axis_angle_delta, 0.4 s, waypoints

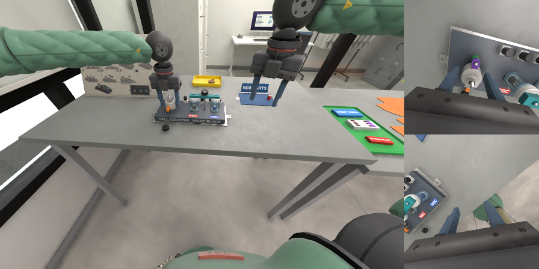R 476 -266 1022, 0 0 -100, -70 -71 0, 56. L 678 32 920, 0 0 -100, -25 -97 0, 57. Camera 141 -16 1228, 71 -12 -69, -17 -99 0

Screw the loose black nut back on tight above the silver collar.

right position: 0.0 0.0 0.0
left position: -0.1 0.0 3.8; rotation: 0.91 0.42 -0.01 0.1
